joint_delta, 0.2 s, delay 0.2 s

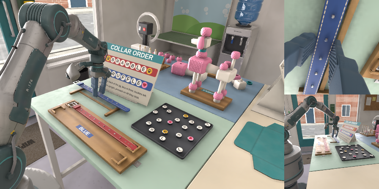R joints -29 43 79 4 65 -64, 560 315 851, -14 0 -99, -99 -3 14, 27. Torso joints 67. Base. Camera 44 -446 1370, 66 56 -50, 66 -75 4

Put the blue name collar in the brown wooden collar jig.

R514391658493435490489 B500500500
